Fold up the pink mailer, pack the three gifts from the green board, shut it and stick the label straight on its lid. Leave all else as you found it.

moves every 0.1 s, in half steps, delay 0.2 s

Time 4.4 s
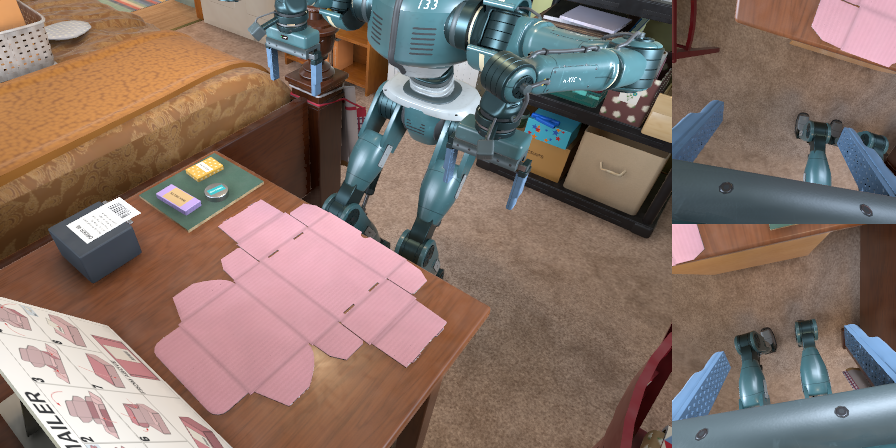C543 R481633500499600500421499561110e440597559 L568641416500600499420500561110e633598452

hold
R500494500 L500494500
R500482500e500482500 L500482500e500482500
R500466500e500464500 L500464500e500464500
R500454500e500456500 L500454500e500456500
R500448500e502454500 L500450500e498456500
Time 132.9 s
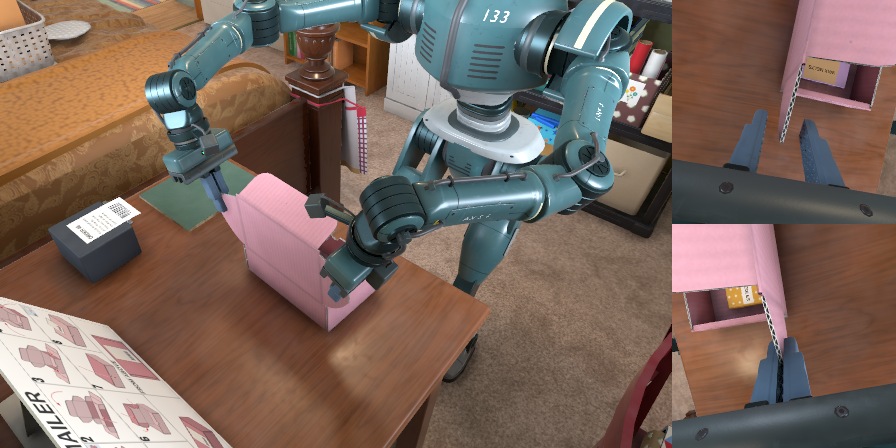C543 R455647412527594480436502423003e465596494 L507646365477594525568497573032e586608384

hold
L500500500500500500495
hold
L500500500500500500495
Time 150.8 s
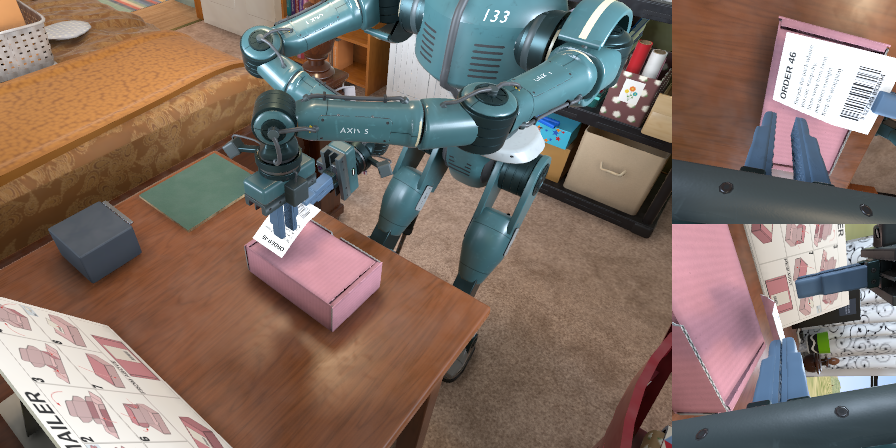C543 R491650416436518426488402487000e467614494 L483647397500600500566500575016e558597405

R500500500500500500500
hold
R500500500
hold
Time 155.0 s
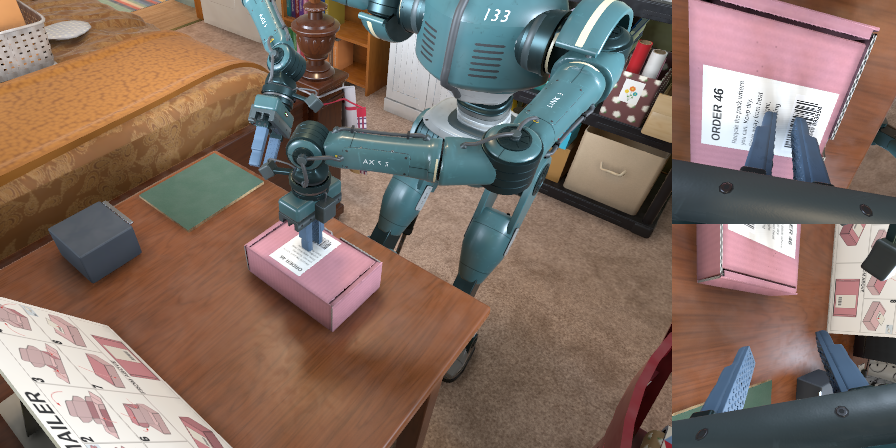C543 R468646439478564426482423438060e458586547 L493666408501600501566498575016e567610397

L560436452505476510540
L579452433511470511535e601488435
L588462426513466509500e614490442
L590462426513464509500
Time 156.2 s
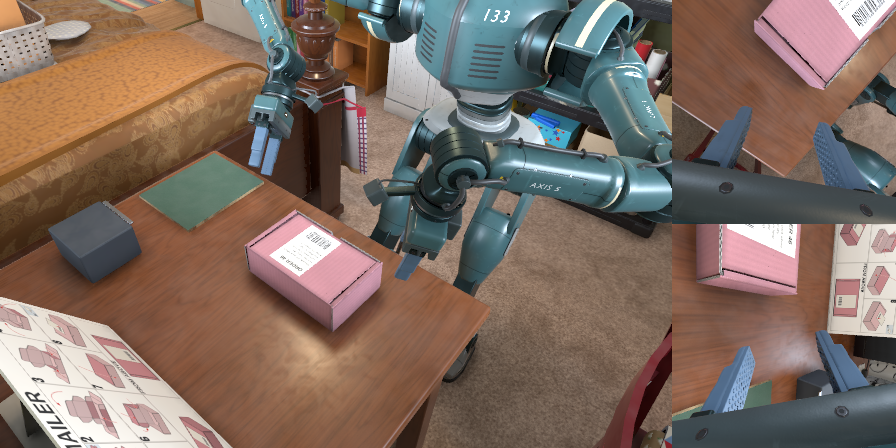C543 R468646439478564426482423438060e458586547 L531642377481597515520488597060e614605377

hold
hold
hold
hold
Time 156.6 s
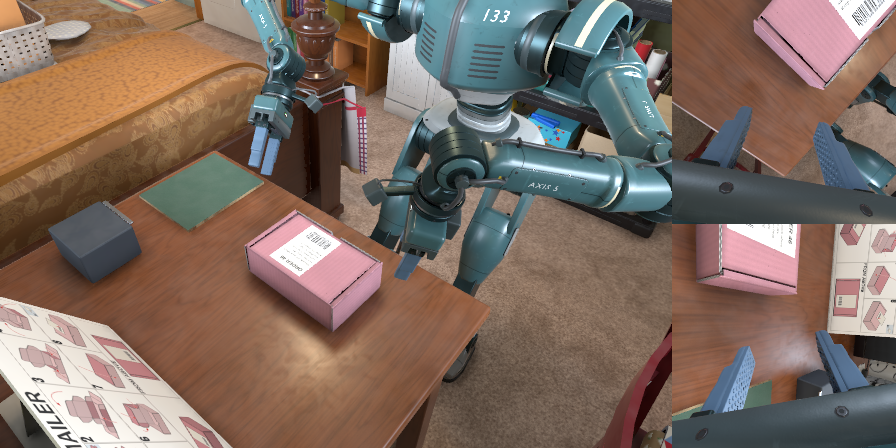C543 R467646439478564426482423438060e458586546 L531642377481597515520488597060e614605377

hold
hold
hold
hold
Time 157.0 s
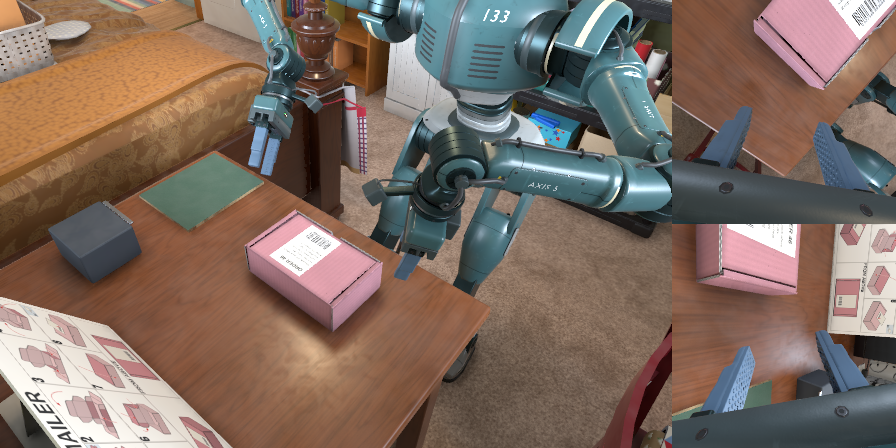C543 R467646439478564426482423438060e458586546 L531642377481597515520488597060e614605377

done
